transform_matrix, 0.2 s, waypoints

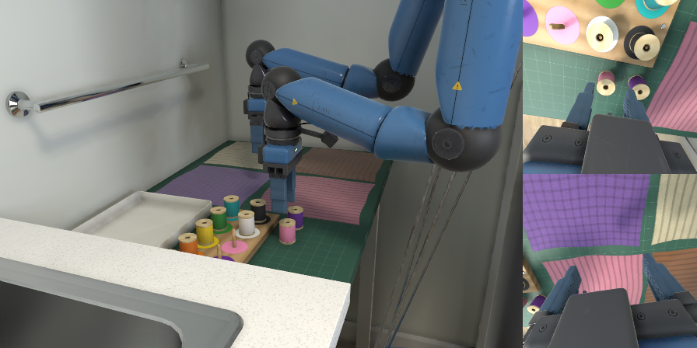R 486 -226 113, 0 0 -100, 0 -100 0, 94. L 364 70 85, 0 -1 -100, -8 -100 1, 45. Base. Camera 180 846 437, 26 -90 -35, -96 -27 -3
right matrix: 1.000 0.000 0.000 0.486 0.000 -1.000 0.000 -0.226 0.000 0.000 -1.000 0.113; gripper: 0.094
left matrix: 0.996 -0.084 0.002 0.364 -0.084 -0.996 -0.008 0.070 0.003 0.008 -1.000 0.085; gripper: 0.045
base: 0.000 0.000 0.000

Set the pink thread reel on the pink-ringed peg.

right matrix: 1.000 0.000 0.000 0.487 0.000 -1.000 0.000 -0.226 0.000 0.000 -1.000 0.112
left matrix: 0.996 -0.085 -0.001 0.355 -0.085 -0.996 -0.005 0.075 0.000 0.005 -1.000 0.072
